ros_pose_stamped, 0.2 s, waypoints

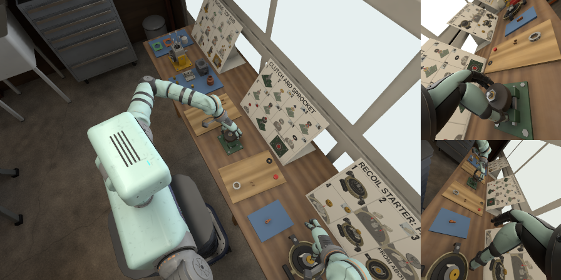R 412 -310 1133, 0 0 -100, 47 88 0, 81, tips 13 -10 103, 18 89 104, 3 90 105. L 421 230 959, -1 -2 -100, -64 77 -1, 63, tips 13 0 105, 21 -76 105, 5 -75 105. Base. Camera 141 -257 1950, 16 45 -88, 90 -44 -6
right_pose: {position: {x: 0.4122, y: -0.3097, z: 1.1326}, orientation: {x: -0.242, y: -0.970, z: -0.001, w: 0.001}}
right_gripper: {position: 0.0806}
right_thumb: {thumb_x: 0.0127, thumb_y: -0.0104, thumb_z: 0.1033}
right_index: {index_x: 0.0178, index_y: 0.0890, index_z: 0.1043}
right_middle: {middle_x: 0.0034, middle_y: 0.0896, middle_z: 0.1053}
left_pose: {position: {x: 0.4207, y: 0.2300, z: 0.9587}, orientation: {x: 0.342, y: -0.939, z: 0.010, w: 0.009}}
left_gripper: {position: 0.0628}
left_thumb: {thumb_x: 0.0127, thumb_y: -0.0002, thumb_z: 0.1046}
left_index: {index_x: 0.0208, index_y: -0.0759, index_z: 0.1054}
left_middle: {middle_x: 0.0054, middle_y: -0.0755, middle_z: 0.1051}
base: {forward: 0.0000, left: 0.0000, turn_left: 0.000}

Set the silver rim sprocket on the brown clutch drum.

right_pose: {position: {x: 0.4121, y: -0.3098, z: 1.1327}, orientation: {x: -0.242, y: -0.970, z: 0.000, w: 0.001}}
right_thumb: {thumb_x: 0.0126, thumb_y: -0.0103, thumb_z: 0.1033}
left_gripper: {position: 0.0663}
left_thumb: {thumb_x: 0.0127, thumb_y: -0.0001, thumb_z: 0.1046}
left_index: {index_x: 0.0198, index_y: -0.0786, index_z: 0.1054}
left_middle: {middle_x: 0.0054, middle_y: -0.0778, middle_z: 0.1051}
base: {forward: -0.0001, left: 0.0001, turn_left: 0.000}
